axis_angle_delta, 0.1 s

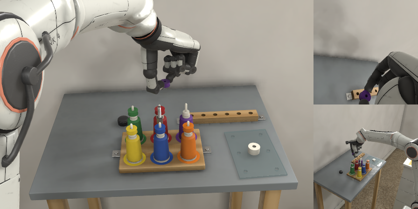R 722 -180 140, 2 -2 -100, 81 -59 3, 8, tips 25 45 154, 25 86 156, 9 64 89, -14 60 80, -31 60 72. Camera -87 -207 627, 83 6 -55, 4 -100 -5

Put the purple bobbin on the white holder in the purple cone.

position: -2.8 -3.1 0.9; rotation: 0.01 0.02 1.00 2.8; gripper: 0.0; thumb: 0.0 0.7 -0.2; index: 0.1 -0.7 -0.3; middle: 0.0 -0.1 0.0; ring: 0.0 0.0 0.0; little: 0.0 0.0 0.0
